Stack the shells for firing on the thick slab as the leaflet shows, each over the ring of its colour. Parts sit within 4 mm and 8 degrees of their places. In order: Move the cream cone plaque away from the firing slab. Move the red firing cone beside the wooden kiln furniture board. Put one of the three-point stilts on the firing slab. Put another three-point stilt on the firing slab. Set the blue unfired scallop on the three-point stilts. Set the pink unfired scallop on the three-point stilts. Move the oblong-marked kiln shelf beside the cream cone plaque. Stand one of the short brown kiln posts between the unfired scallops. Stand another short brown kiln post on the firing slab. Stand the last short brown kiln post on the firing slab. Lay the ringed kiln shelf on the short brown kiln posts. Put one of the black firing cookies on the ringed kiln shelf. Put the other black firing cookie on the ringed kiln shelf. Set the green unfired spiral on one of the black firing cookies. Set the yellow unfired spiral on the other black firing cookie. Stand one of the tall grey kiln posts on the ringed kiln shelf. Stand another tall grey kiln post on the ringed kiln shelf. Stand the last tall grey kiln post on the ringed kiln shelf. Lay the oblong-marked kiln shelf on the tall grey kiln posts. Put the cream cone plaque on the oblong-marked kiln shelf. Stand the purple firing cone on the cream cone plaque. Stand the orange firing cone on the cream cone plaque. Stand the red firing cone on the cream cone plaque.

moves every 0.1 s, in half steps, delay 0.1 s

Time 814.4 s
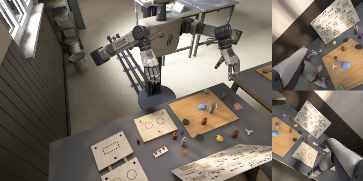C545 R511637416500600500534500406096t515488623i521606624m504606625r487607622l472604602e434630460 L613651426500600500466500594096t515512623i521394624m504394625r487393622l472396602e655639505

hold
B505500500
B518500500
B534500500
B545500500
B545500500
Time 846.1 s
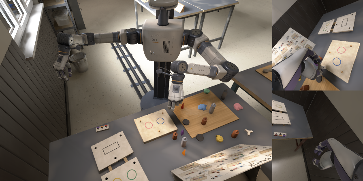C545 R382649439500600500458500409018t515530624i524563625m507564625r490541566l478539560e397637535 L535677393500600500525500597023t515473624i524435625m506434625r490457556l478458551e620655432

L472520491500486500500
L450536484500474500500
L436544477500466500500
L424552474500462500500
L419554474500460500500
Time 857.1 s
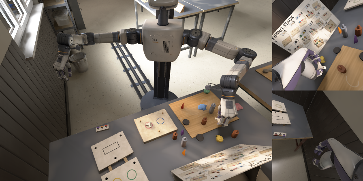C545 R382649439500600500458500409018t515530624i524563625m507564625r490541566l478539560e397637535 L597692374500600500512500599024t514472624i524433625m506434625r489458556l478458551e658653459

L384498522500480500500
L386498521500480500500
L386498521500480500500
L384498522502480499500
L384498522500480500500e397512442
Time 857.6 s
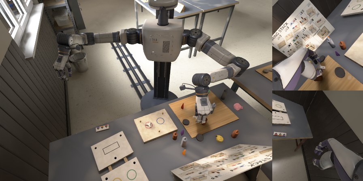C545 R382649439500600500458500409018t515530624i524563625m507564625r490541566l478539560e397637535 L568692380500600500494500600024t514472624i524433625m506434625r489458556l478458551e640658443

L384498522500480500500e393502447
L386498521500482500500
L384500522500480500500
L387508523500474500500
L397528520500476500500
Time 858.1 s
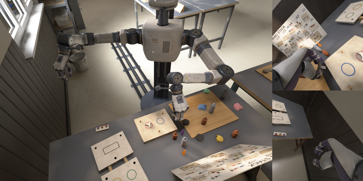C545 R381649439500600500458500409018t515530624i524563625m507564625r490541566l478539560e397637535 L539691386500600500477500597024t514472624i524433625m506434625r489458556l478458551e613660431

L415556516
L445568510e449526504
L476562505
L494540501
hold
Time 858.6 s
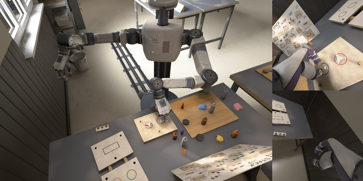C545 R381649439500600500458500409018t515530624i524563625m507564625r490541566l478539560e397637535 L521703389501600500466500594024t514472624i524433625m506434625r489458556l478458551e593666430

hold
hold
L502500499
hold
hold
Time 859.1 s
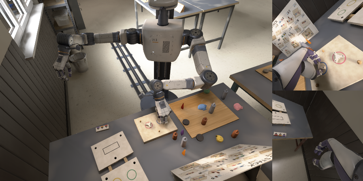C545 R381649439500600500458500409018t515530624i524563625m507564625r490541566l478539560e397637535 L521706389500600500467500594024t514472624i524433625m506434625r489458556l478458551e594667430

L500502500501498497500
L500506500
L499510498501498497500
L500514500
L500510500
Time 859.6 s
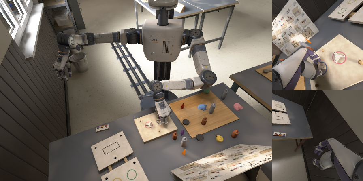C545 R381649439500600500458500409018t515530624i524563625m507564625r490541566l478539560e397637535 L521707389502600500465500594024t514472624i524433625m506434625r489458556l478458551e593667430

Lt500495498i499503499m500502499r500499500
Lt500498500i500501500m500501500
Lt500501500i500499500m500499500r500501500
Lt500503500i500497500m500497500r500501500
Lt500505500i500495500m500494500
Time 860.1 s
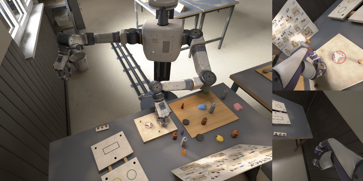C545 R381649439500600500458500409018t515530624i524563625m507564625r490541566l478539560e397637535 L521708389502600501465500594026t514473624i524432625m506433625r490458556l478458551e593668431

Lt501509500i500491500m500490500r500501504l500501504
Lt501507500i500494500m500493500l500501503
Lr500501507l501502506
Lt500501500i499500500l501501503
Lr500500504
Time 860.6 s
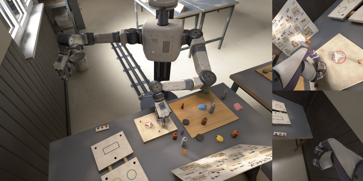C545 R381649439500600500458500409018t515530624i524563625m507564625r490541566l478539560e397637535 L521708389502600501465500594042t515482624i524425625m506424625r490460562l478460555e593668431

Ll500500502
Lr500500502
Lr500500502
Ll500500502
hold
Ll501500501
L500494500
L500486500
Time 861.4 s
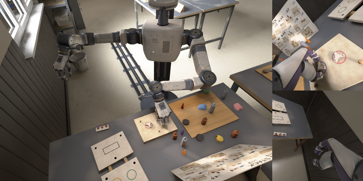C545 R381649439500600500458500409018t515530624i524563625m507564625r490541566l478539560e397637535 L521708389502600501465500594042t515482624i523425625m506424625r490460566l478461559e593668431

L500478500
L500476500
L500480500
hold
hold
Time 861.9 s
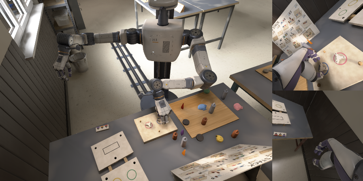C545 R381649439500600500458500409018t515530624i524563625m507564625r490541566l478539560e397637535 L521703389502600501465500594042t515482624i523425625m506424625r490460566l479460559e592666430

L500500500
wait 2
Lt500503500i499495501m500505498
Lt500512502i497485502m499520487
Lt500523501i495477501m499528471
Lt500526498i494477498m500526456
Lt500519497i494484496m501514467
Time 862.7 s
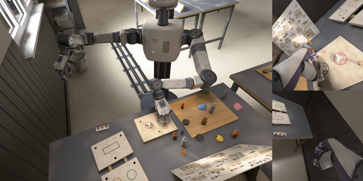C545 R381649439500600500458500409018t515530624i524563625m507564625r490541566l478539560e397637535 L521703389502600501465500594056t515498626i520406627m505448605r490460566l479460559e592666430

Li498492497m501503479
Li498496498m501500492
hold
hold
L503482501t500495501i499505500
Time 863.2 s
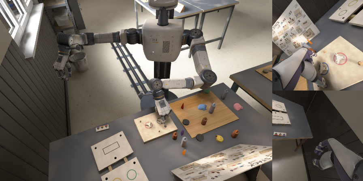C545 R381649439500600500458500409018t515530624i524563625m507564625r490541566l478539560e397637535 L521703389502600501465500594070t515512623i515399625m506456575r490460566l479460559e592666430

L512462503t500489501i500511500
L540452514t500486501e537474494
L570458527t500487497e573460494
L593472533500498500500t500489492i500507489e601444499
L607490538503498501500t500491488i500505492e614434508
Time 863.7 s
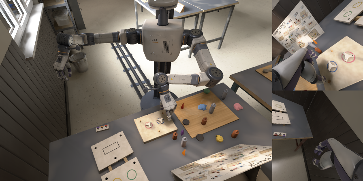C545 R381649439500600500458500409018t515530624i524563625m507564625r490541566l478539560e397637535 L530694393502600500465501594048t515496623i515410625m506456575r490460566l479460559e600661429

L610500541503498501500t500497494i500504492e615436519
L608504542503498501500t500497493i500502493e612458531
L607506540t500496498i500504498m500500499r500500499e606484543
L607506540t500498496i500502496r500501500e604494552
L607506540503498501500e607494562
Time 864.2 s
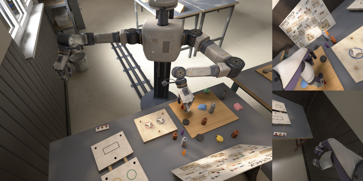C545 R381649439500600500458500409018t515530624i524563625m507564625r490541566l478539560e397637535 L558695403501600501464500593035t515487612i515419614m506456574r490460566l479460559e628649434

L607504540t500501499
L607506540
L605512539501498502500r500499500
L594528535
L581542530
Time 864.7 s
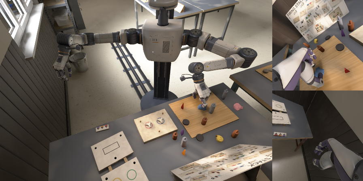C545 R381649439500600500458500409018t515530624i524563625m507564625r490541566l478539560e397637535 L585697412499600502462498593035t515488611i515419612m506456574r490460566l479461559e654648453

L551548520
L524542509
L505526502
L502510499
hold
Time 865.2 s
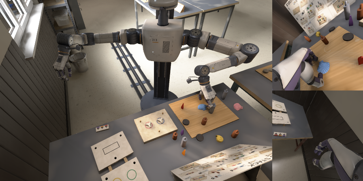C545 R381649439500600500458500409018t515530624i524563625m507564625r490541566l478539560e397637535 L594706416499600502462498593035t515488611i515419612m506456574r490460566l479460559e664648465

L500500500
hold
L500506500
L500514500
L500522500
L499524498500502500500
L499526498
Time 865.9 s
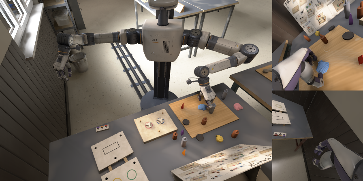C545 R381649439500600500458500409018t515530624i524563625m507564625r490541566l478539560e397637535 L594708416499600502462498593035t515488611i515419612m506456574r490460566l479460559e663649465

L500526500
L500526500
L500526500
L500518500
L500510500
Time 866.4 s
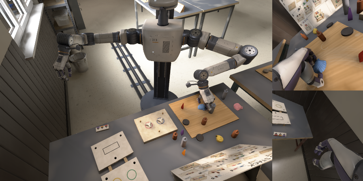C545 R381649439500600500458500409018t515530624i524563625m507564625r490541566l478539560e397637535 L594715416500600502463498593035t515488611i515419612m506456574r490460566l479460559e663651465

hold
hold
Lt501495496i501505497
hold
hold
Lt499500500i500499500
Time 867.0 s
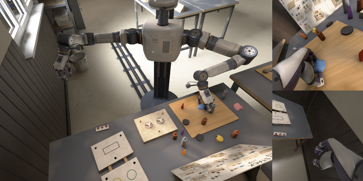C545 R381649439500600500458500409018t515530624i524563625m507564625r490541566l478539560e397637535 L594716416499600502463498593030t516484608i516422609m506456574r490460566l479460559e663652465

Lt499498500i500502500m500500499r500500499l500500499
Lt500497500i500503500m500500497r500500497l500500497
hold
Lt501496499i501504499m500500497r500500497
Lm500500497r500500497l501499498
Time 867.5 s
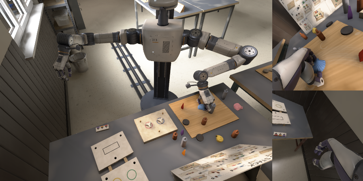C545 R381649439500600500458500409018t515530624i524563625m507564625r490541566l478539560e397637535 L594716416499600502463498593030t516484608i516423609m506456572r490460564l479460557e663652465

Lm500500497l501499498
Li500503499m500500497r500500497l501499498
Lt500496499m500500497r500500497l500500498
Lt500494498i500504498m500500497l500500498
Lm500500497r500499497l500500498
